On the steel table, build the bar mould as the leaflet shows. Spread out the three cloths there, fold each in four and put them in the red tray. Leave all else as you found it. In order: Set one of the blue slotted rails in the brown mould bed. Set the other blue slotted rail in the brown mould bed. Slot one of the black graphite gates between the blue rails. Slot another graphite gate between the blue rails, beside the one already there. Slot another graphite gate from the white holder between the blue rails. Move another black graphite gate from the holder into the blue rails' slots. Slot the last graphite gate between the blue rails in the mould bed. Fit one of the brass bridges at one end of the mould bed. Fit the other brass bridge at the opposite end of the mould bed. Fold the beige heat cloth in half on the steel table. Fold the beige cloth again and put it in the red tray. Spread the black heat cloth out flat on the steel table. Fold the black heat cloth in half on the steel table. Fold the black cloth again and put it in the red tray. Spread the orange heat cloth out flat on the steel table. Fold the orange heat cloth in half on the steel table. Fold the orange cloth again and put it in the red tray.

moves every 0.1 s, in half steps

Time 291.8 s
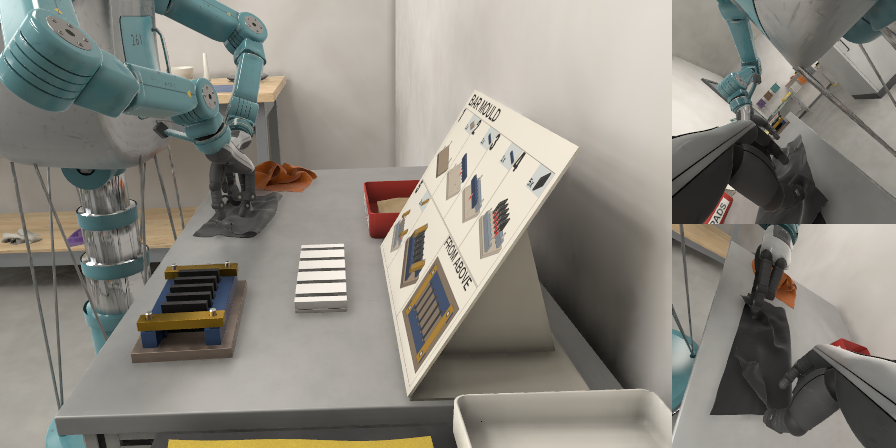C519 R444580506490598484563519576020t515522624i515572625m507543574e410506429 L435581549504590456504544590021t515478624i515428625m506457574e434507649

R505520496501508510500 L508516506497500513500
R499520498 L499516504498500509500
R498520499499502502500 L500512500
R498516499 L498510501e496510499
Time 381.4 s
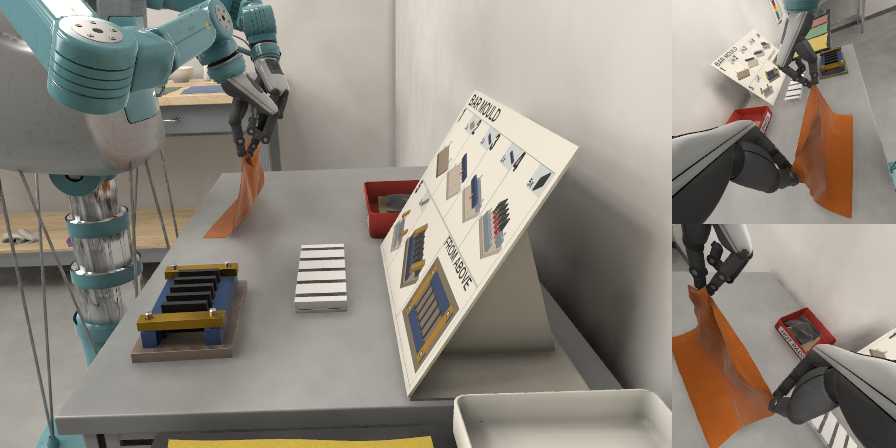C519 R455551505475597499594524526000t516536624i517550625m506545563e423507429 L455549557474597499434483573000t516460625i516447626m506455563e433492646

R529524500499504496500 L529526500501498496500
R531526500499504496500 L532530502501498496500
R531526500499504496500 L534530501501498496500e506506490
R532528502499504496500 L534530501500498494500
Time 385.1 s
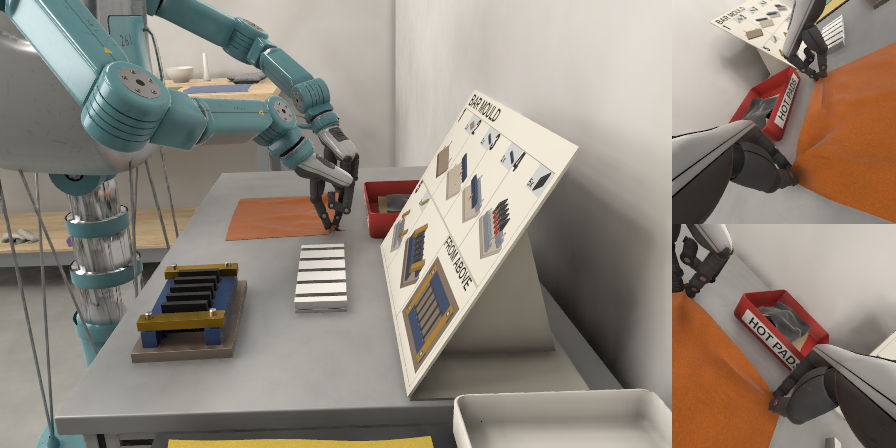C519 R491586505500600500600500506000t516537624i517550625m506545563e425522445 L495586558500600500428499569000t516460625i516447626m506455563e437509627

R501504498 L502504501
R501504498500502500500
hold
hold
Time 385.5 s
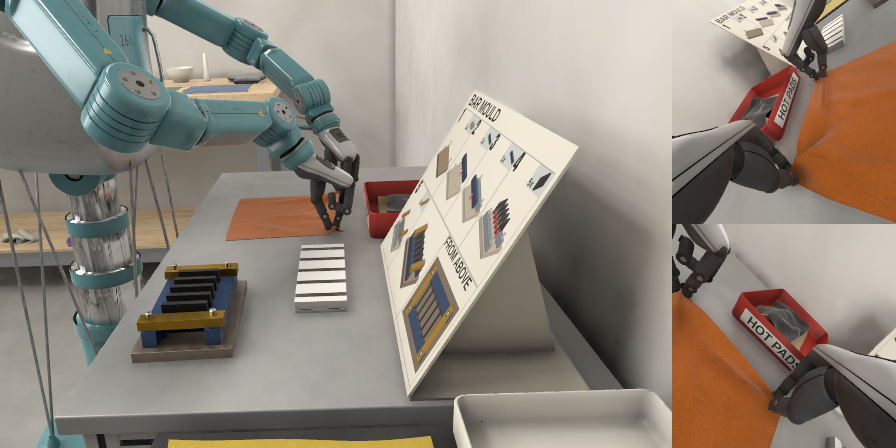C519 R491587505500600500600500505000t516537624i517550625m506545563e425523446 L495587558500600500428500569000t516460625i516447626m506455563e437509627

R502502499t503529487i506471484m500500501 Lt503469485i506531484m500500501
R504502499t501512495i502491495m500499505 L501502502t501487493i502513494m500501505
R506502498t500491500i499514500m500501507 Lt500507499i499491500m500501509
R506504498500502500500t499483500i498522501m500499509 L503502503t500514499i499485499m500499508
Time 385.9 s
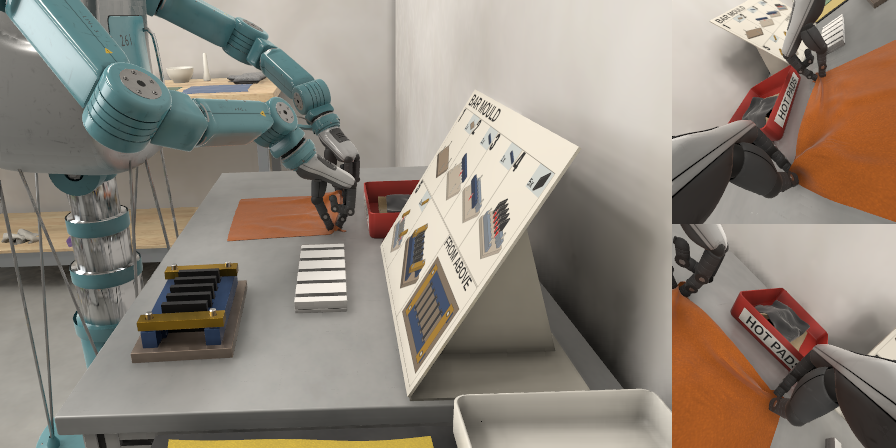C519 R492587505500600500600500505000t516535624i517556625m506545569e425522446 L495587559500600500428500569000t516462624i516444625m506456569e437509627

R506502500t499481501i497524500m500499507 Lt499516500i499483499m500500507
R506500500i499515499 L502500501499500498500t499511500i499484499
R506500500t500495500i499509499e509494502 Li499490499m500501501e502496501
R506500500500502500500i500502500 Lt500501500i499496500m500500501
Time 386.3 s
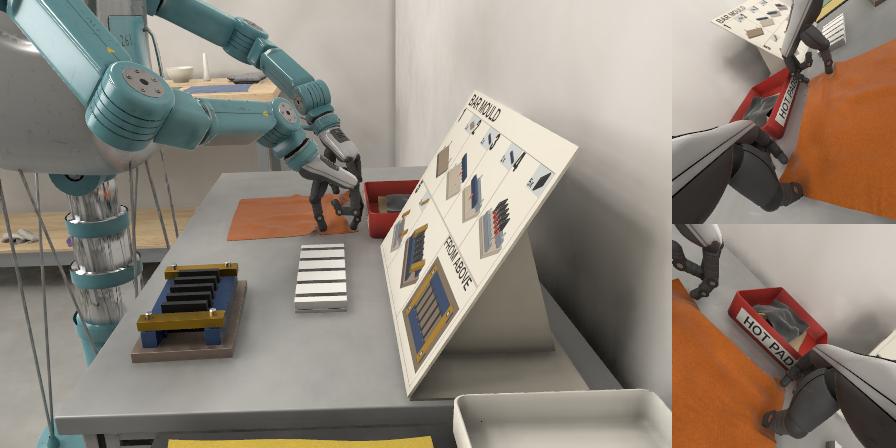C519 R493587505500600500600500504025t515519624i515576625m506543574e426522446 L496587559501600500428500569019t515475624i515427624m506456574e437509627

Ri500498501 L502500499i500503501
R504502501t500503500i500500501 Lt500499500i500505501
R506502500t501509499i501496500m500500499 L501500502
R506502500t501513498i501492498m500500497 L502502501i500503500
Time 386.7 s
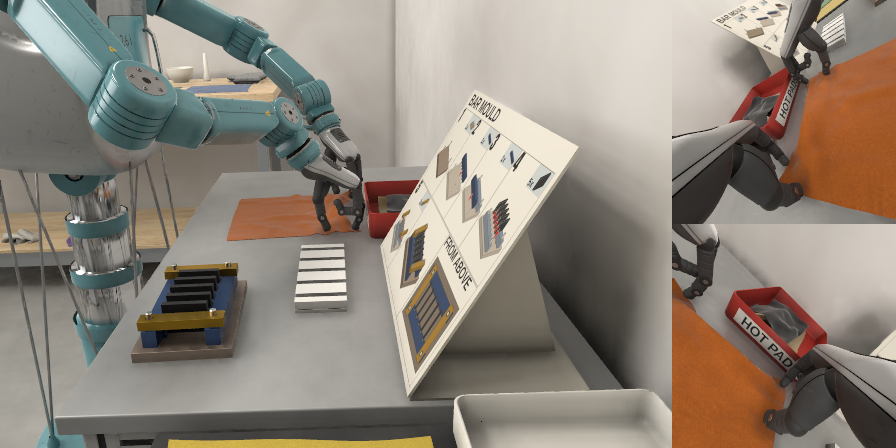C519 R494587505500600500600500503019t515524624i516574625m506543574e426522447 L496587559500600500428500569016t515475624i515431625m506456575e437509627

R506502498500502500500t501512498i501491498 L502502501t500496499i500504499m500500499
R506502498t500506499i500496499m500500497 Lt501491498i501509498m500500497
R506500498t500501501i500500501m500500497 L501500502t501488497i502511497
R504500501t499498501i499502501m500500497 Lt501491498i501508498m500500497
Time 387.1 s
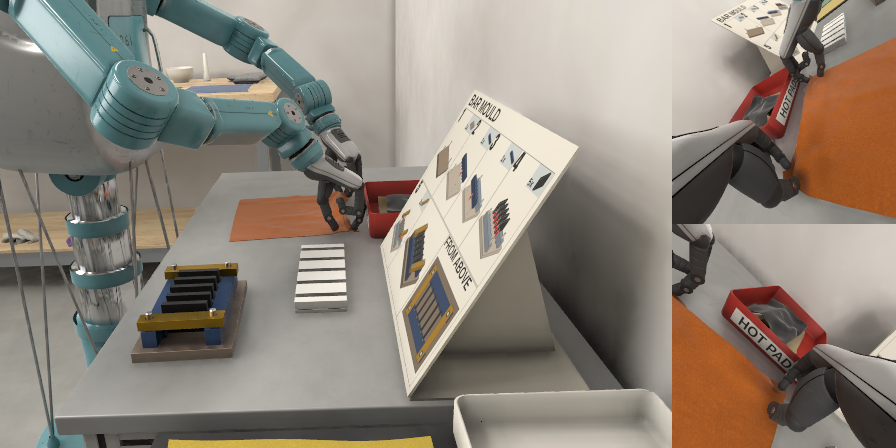C519 R495587505500600500600500502009t516531623i516568624m506543569e427522448 L496587560500600500428500569002t516465622i517440623m506456572e437509627

L502500501t499507502i499493502m500500502
Rm500501499
Rm500501501
Rm500500502
Rt500499501i500501501m500500503 Lt500502500
